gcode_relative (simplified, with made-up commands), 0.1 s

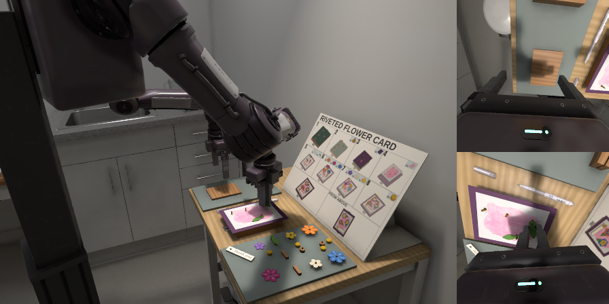R 454 -109 56, 0 0 -100, 100 3 0, 15. L 457 125 87, 0 0 -100, -31 -95 0, 110. Base. Camera -127 -729 567, 55 75 -37, 79 -61 -6

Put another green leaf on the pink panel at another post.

T1 G91 G1 X0.2 Y-0.5 Z-3.8 A0.1 B-0.3 C0.0 S11.2
